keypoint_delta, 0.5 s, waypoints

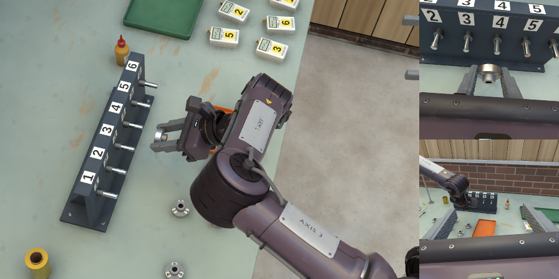R 437 933 804, -99 7 8, 7 -10 99, 110. L -19 1164 731, -78 60 19, 24 0 97, 37. Camera 2064, 6 85 53, 100 -7 0

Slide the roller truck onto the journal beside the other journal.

R500500499500500501500500501 L462500411497501491502501509
